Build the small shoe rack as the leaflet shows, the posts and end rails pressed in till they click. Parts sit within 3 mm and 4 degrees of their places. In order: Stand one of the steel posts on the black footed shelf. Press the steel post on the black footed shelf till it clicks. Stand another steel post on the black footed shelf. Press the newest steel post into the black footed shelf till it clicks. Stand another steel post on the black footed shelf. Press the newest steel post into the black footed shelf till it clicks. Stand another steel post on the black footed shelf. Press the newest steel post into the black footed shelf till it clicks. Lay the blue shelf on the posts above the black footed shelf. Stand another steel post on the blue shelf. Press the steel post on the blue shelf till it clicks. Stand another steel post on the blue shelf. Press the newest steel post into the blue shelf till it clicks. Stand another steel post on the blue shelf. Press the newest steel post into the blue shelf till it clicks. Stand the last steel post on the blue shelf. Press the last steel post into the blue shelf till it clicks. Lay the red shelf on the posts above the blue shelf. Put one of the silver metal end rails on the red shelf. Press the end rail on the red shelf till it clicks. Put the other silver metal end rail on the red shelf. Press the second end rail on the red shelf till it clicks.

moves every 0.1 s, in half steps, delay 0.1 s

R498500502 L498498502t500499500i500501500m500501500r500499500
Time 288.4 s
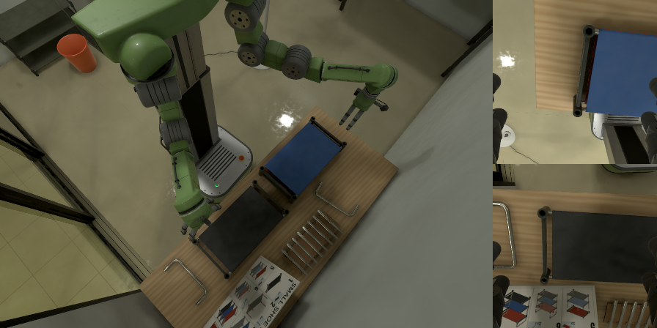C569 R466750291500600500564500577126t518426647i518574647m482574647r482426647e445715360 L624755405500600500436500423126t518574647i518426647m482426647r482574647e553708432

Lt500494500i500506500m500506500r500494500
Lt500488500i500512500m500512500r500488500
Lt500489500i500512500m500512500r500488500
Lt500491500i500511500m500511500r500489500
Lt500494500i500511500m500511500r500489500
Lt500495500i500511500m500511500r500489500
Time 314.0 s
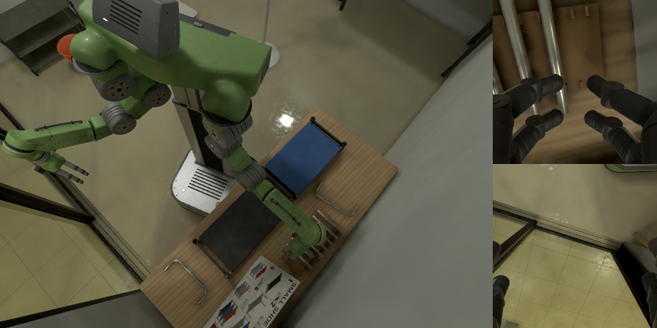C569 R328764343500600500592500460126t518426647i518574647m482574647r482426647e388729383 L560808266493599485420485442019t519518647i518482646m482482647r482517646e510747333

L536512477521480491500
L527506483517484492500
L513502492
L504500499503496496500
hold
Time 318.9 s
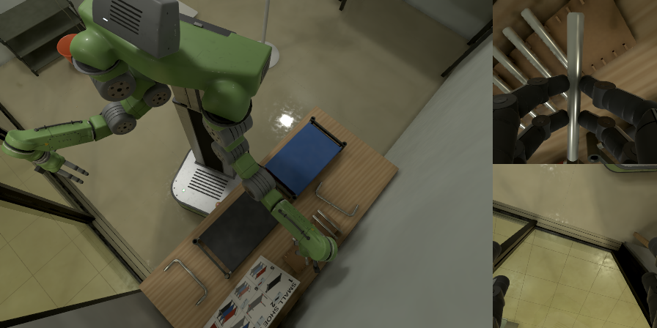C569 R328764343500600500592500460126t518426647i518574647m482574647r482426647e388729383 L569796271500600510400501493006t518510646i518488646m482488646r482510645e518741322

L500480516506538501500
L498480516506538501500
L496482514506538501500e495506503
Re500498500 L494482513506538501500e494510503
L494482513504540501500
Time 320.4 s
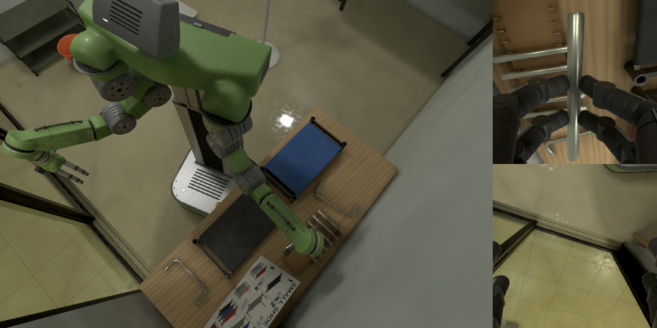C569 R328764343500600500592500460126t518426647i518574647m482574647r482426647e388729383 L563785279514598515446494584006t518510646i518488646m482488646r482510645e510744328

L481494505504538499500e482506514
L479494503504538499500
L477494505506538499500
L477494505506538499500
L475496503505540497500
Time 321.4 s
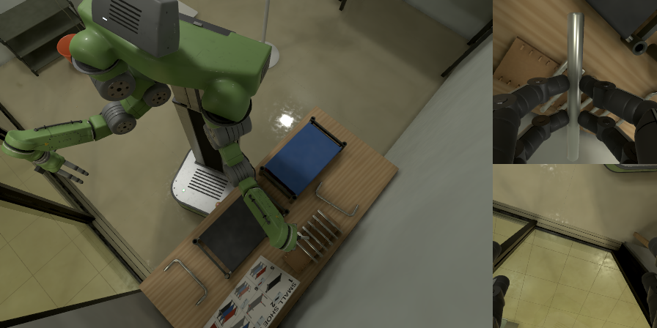C569 R328764343500600500592500460126t518426647i518574647m482574647r482426647e388729383 L551783279528596510514486598006t518510646i518488646m482488646r482510645e500749337

L469502502505538495500
L468502500505538495500
L466502499507538493500
Re500498500 L464502499507538493500e485520522
L464502499505538493500
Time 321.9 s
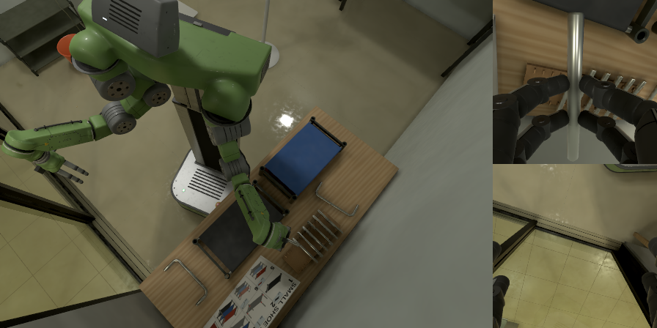C569 R328764343500600500592500460126t518426647i518574647m482574647r482426647e388729383 L543783279535594505543480588006t518510646i518488646m482488646r482510645e495752343

L464504499505536493500
L464504499507536493500
L462504499507536491500
L464504499507534491500
L478502501505522495500
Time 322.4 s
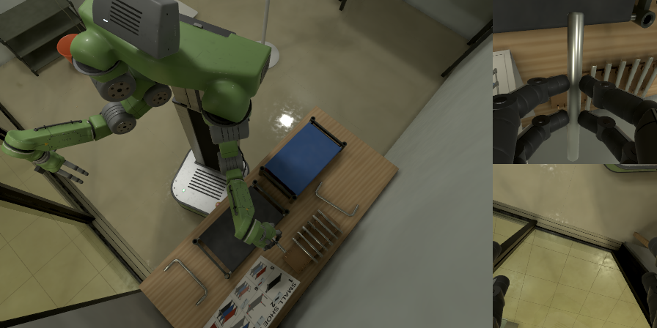C569 R328764343500600500592500460126t518426647i518574647m482574647r482426647e388728383 L532784278543590496569470565006t518510646i518488646m482488646r482510645e492756349

hold
L500500500500502500500
hold
hold
L484502502503514494500
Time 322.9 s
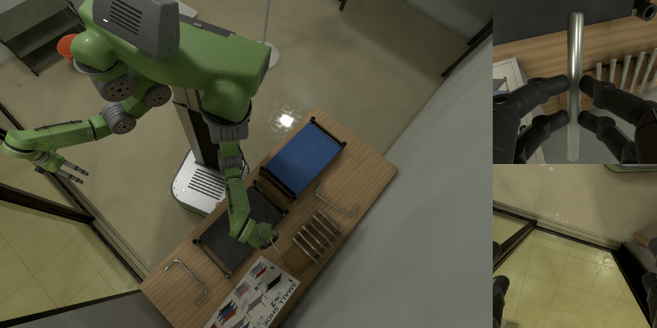C569 R328764343500600500592500460126t518426647i518574647m482574647r482426647e388728383 L530784277544589495573467560006t518510646i518488646m482488646r482510645e491756351

L467504502505530491500
L460504500508536487500
L460504500508536487500
L458506498508536487500
L458508500508536485500
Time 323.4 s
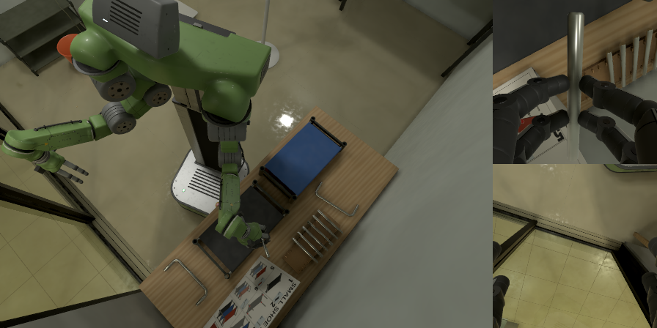C569 R328764343500600500592500460126t518426647i518574647m482574647r482426647e388728383 L522785277551585487582457537006t518510646i518488646m482488646r482510645e491757357

L458506500508534485500
L458506500508534483500
L458506500510534483500
L458508500510534483500
L460508500508532483500
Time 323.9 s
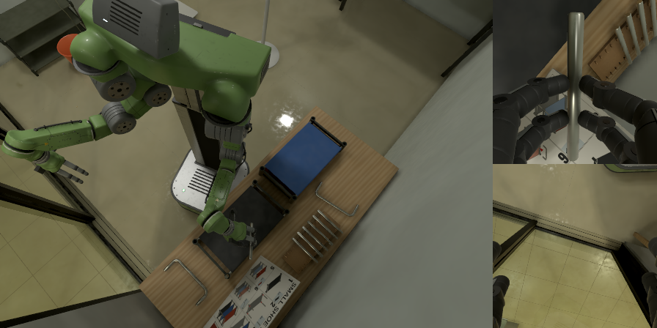C569 R328764343500600500592500460126t518426647i518574647m482574647r482426647e388728383 L511787276557579478582443509006t518510646i518488646m482488646r482510645e494758362

L459506502509532481500
L459506502511532479500
L459504502511532479500
L459504502511530479500
L459506502511530477500
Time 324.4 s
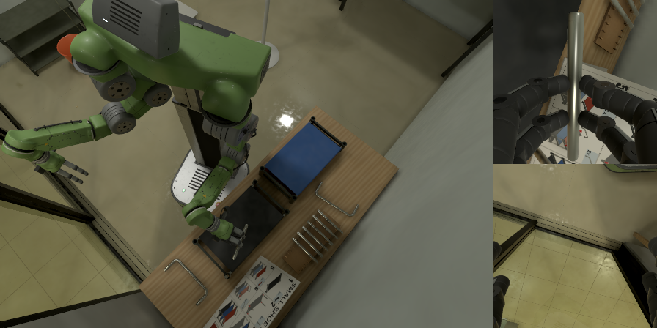C569 R328764343500600500592500460126t518426647i518574647m482574647r482426647e388728383 L499788276563570466567429478006t518510646i518488646m482488646r482510645e497758363

L461504503511528477500
L461504503511528477500
L461502505511528475500
L463502505511528475500
L465502505512526473500
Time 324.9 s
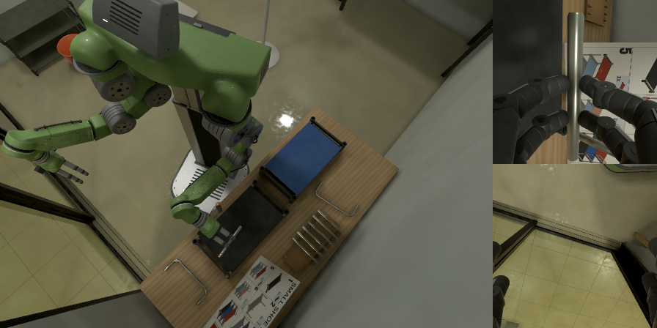C569 R328764343500600500592500460126t518426647i518574647m482574647r482426647e388729383 L490789276567560457544421458006t518510646i518488646m482488646r482510645e499759360

L465504505512526473500
L465502505512524473500
L465502507512524473500
L465500507512524471500
L467500506512522471500
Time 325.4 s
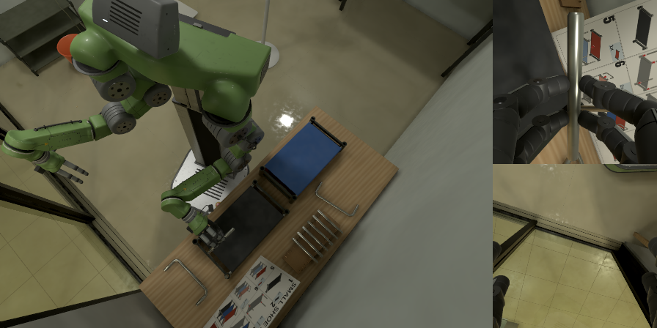C569 R328764343500600500592500460126t518426647i518574647m482574647r482426647e388728383 L479789277570547446509420441006t518510646i518488646m482488646r482510645e498760357

L469500506512522469500
L469500506512522469500
L467498506512520469500
L469498506512518469500t500484492m500525487r500478489
L469498506512518469500
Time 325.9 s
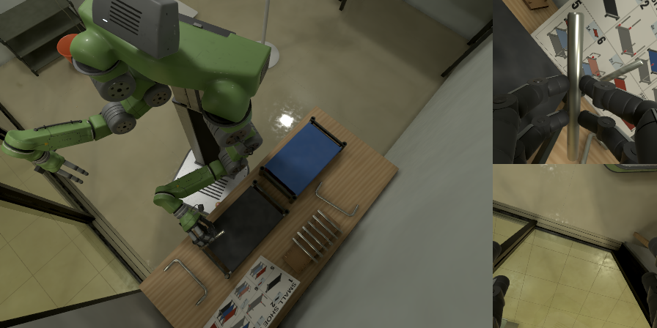C569 R328764343500600500592500460126t518426647i518574647m482574647r482426647e388729383 L470789278570534437475429434006t518510646i518488646m482488646r482510645e494760354

L471496506513518467500
L471496506513518467500
L473496506513518467500
L473496506511516467500
L475496507511516467500
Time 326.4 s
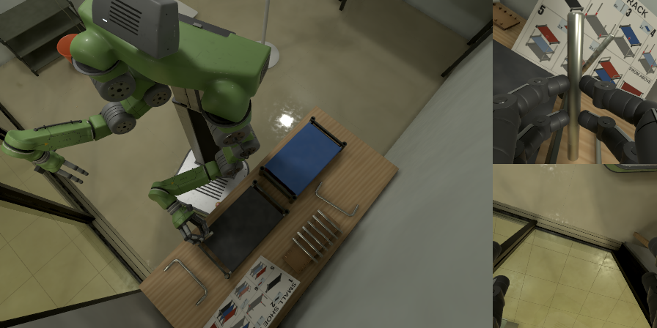C569 R328764343500600500592500460126t518426647i518574647m482574647r482426647e388729383 L462788279568521429446449433006t518510646i518488646m482488646r482510646e490761351

L473494506511516465500
L475494507511514465500
L475496507511514465500
L475496507511514467500
L475496505511514467500
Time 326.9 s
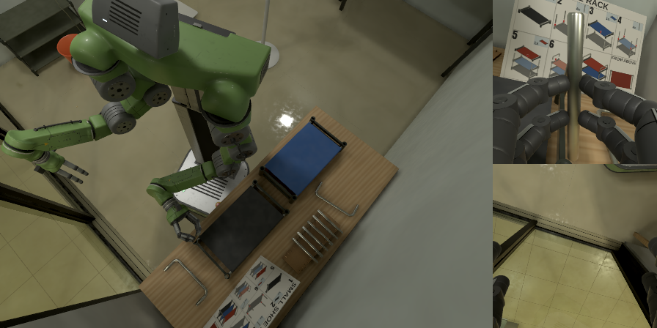C569 R328764343500600500592500460126t518426647i518574647m482574647r482426647e388729383 L454786280562508422425477438006t518510646i518488646m482488646r482510646e487761350

L477498503511514467500
L489512494508512475500
L500526488506508483500
L503522490
L503508496500502498500
